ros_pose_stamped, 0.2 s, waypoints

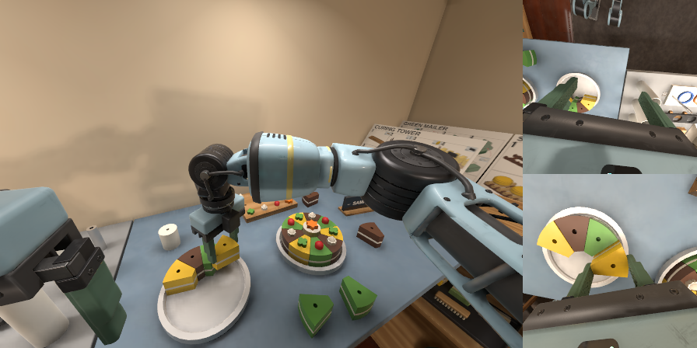R 542 -23 88, 0 1 -100, 62 -79 0, 59. L 340 133 244, 0 0 -100, 0 100 0, 110. Base. Head -16 25. Camera 228 -26 419, 87 -25 -42, -28 -96 0
right_pose: {position: {x: 0.5420, y: -0.0232, z: 0.0880}, orientation: {x: -0.945, y: -0.327, z: -0.003, w: 0.003}}
right_gripper: {position: 0.0588}
left_pose: {position: {x: 0.3404, y: 0.1334, z: 0.2440}, orientation: {x: 0.000, y: -1.000, z: 0.000, w: 0.000}}
left_gripper: {position: 0.1100}
base: {forward: 0.0000, left: 0.0000, turn_left: 0.000}
head: {pan: -0.282, tilt: 0.436}

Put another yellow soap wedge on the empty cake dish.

right_pose: {position: {x: 0.5413, y: -0.0224, z: 0.0712}, orientation: {x: -0.945, y: -0.327, z: -0.003, w: 0.003}}
right_gripper: {position: 0.0528}
left_pose: {position: {x: 0.3403, y: 0.1335, z: 0.2440}, orientation: {x: 0.000, y: -1.000, z: 0.000, w: 0.000}}
head: {pan: -0.282, tilt: 0.435}
